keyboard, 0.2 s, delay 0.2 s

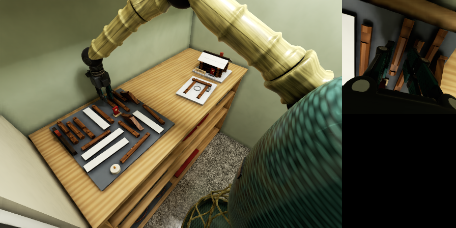R -347 575 672, 1 100 0, 65 0 76, 29. Base. Camera 639, 2 73 69, 100 -3 0

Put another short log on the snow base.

> f1
